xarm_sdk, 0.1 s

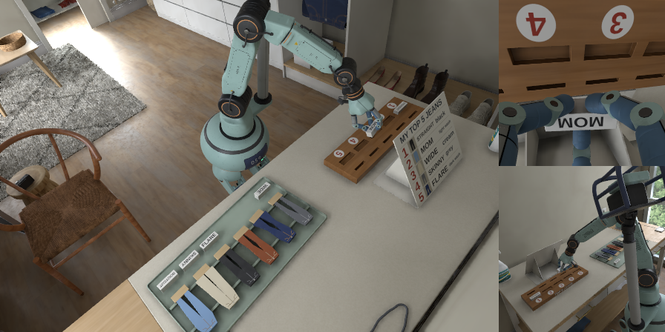R 442 252 114, 37 22 -90, 40 84 36, 21, tips 0 -17 145, 13 5 145, -21 12 148. Base. Camera 912 -621 1001, -57 37 -74, 67 73 -15
arm.set_servo_cartesian([441.6, 251.8, 114.0, 158.1, 12.8, 149.6])
arm.set_gripper_position(126)
arm.move_thumb(0.0, -17.0, 145.2)
arm.move_index(13.4, 4.6, 145.2)
arm.move_middle(-21.2, 12.0, 148.0)
base.move(0.0, 0.0, 0.0)

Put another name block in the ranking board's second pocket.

arm.set_servo_cartesian([435.4, 306.6, 104.7, 164.6, 7.3, 150.5])
arm.set_gripper_position(38)
arm.move_thumb(0.0, -13.5, 144.0)
arm.move_index(7.2, 4.8, 143.1)
arm.move_middle(-8.7, 4.6, 143.0)
base.move(-0.1, 0.0, 0.0)
